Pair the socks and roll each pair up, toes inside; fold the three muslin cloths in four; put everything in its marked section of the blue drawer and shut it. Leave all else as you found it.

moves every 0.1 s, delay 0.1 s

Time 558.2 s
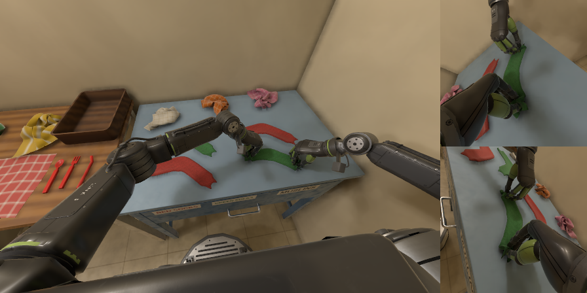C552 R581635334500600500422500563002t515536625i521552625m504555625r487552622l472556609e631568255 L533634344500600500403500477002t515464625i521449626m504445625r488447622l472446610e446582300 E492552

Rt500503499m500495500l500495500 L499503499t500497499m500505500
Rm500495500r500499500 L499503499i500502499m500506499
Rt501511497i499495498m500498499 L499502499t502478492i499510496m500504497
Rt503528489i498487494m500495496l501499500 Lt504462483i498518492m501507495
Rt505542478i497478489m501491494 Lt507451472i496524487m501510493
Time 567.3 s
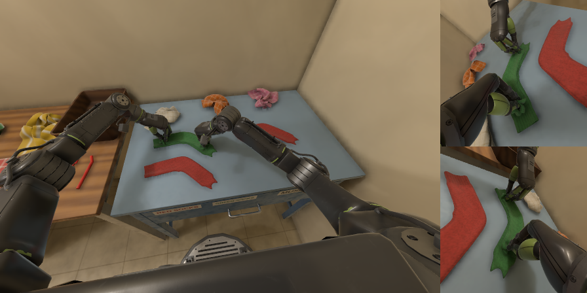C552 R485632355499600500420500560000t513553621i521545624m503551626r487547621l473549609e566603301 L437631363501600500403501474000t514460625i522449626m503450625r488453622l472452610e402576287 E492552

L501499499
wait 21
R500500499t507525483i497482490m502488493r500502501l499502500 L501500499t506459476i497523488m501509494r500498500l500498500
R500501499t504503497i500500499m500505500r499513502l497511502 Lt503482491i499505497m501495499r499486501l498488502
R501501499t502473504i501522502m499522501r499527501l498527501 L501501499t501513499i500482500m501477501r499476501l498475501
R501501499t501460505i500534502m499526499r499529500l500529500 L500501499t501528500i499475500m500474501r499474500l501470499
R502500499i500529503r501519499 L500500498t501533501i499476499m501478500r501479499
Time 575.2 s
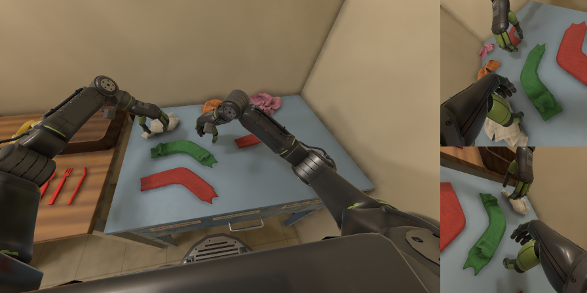C552 R490616352500600500420500560045t515517625i521577626m504577625r487574622l472578609e570598305 L434616362499600500404499473043t515484624i521424625m504427625r487423622l472421609e397569286 E492552

R529500500500499500500i500495500m500495500 L528499498t500496500i500505500m500501500l500505500
R534499500t500501500i500499500m500499500 L533499499t500496500
R540499500t500510498i500494499m500497499 L539499499500499500500t500496499m500501500
R544500501500499500500t500501500i500499500m500499500 L543499499t501485497i500507499m500505499
R546500501t500510498i500494499m500497499 L545499499501499500500t500495499i500503500m500501500e516500511
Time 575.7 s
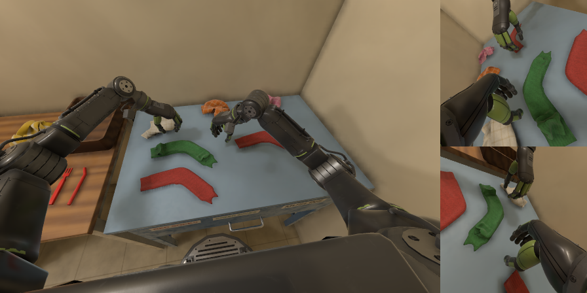C552 R506616353500600500419500559034t515522624i521571625m504572625r488571622l472573609e583598300 L450616362499600500404499472034t515478624i521430625m504429625r487429622l472427609e401570288 E492552

R546500501t500497500i500502500m500500501 L545500499501499500500t501488497i500507498m500503499e518498512
R546500501500499500500t500498500 L545499499500498500500t499507502i500496501m500497501
R545499501 L545499499m500498501
R545500500t500498501 L544499499t499509502
R545500501500499500500 L543499499501499499500
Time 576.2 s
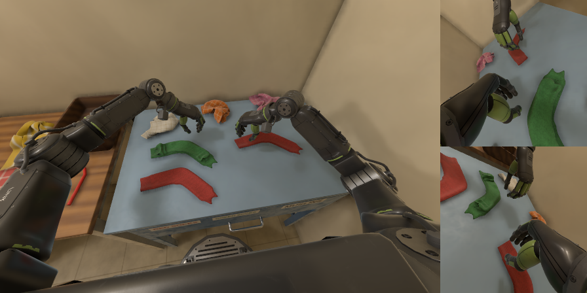C552 R533617354500600500418500558032t515524624i521571625m504570626r488571622l472573609e604593289 L477616362499600499405499470029t515475624i521431626m504430625r487429622l472427609e414571296 E492552

R544500501 L543499499
R544500501 L543500499500499500500e529497511
R545499500 L544499499500498500500
R545499500500499499500 L544499499
R544499501 L543499499501499500500
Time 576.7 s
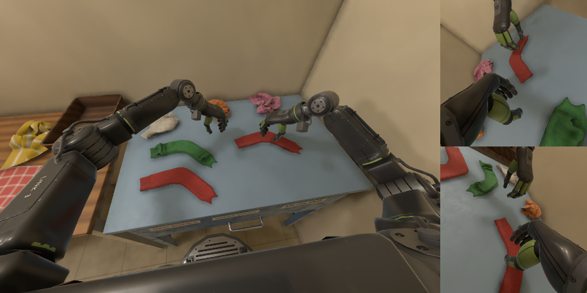C552 R558617355500600500418499557032t515523625i521571625m504570626r488571622l472573609e615587279 L501616363500600499405499467032t515477624i521430626m504430626r487429622l472427609e430570302 E492552

R542501501500499500500 L541500499501499500500
R538503500 L537502499e533495504
R533504500 L533505498500499499500e530492503
R526507500 L525507498e525496501
R520511500 L519510499501499500500
